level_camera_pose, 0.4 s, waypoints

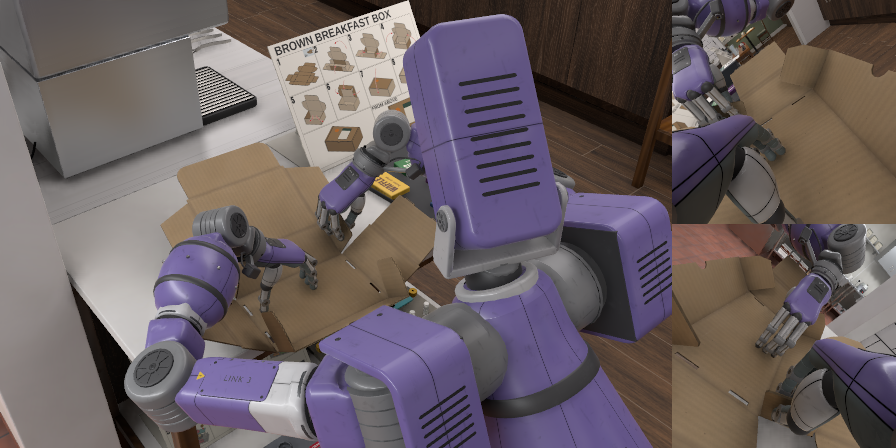R -4 868 1118, -7 99 11, -85 0 -53, 0, tips 15 39 124, 22 51 125, 4 53 124, -13 53 122. L -101 906 987, 1 100 2, -80 2 -61, 88, tips 15 5 124, 21 -98 126, 4 -98 125, -13 -98 122. Base. Camera 1783, -1 60 80, 100 2 0
R499717530493599511415500447000t500500500i500500500m500500500r500500500 L475727497501600502420502439088t500500500i500500500m500500500r500500500 B500500500

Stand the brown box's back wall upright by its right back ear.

R502719524482594528415500447000t503524490i498487494m501494497r501494498 L475729497502600502421503439073t501495502i500501500m499499501
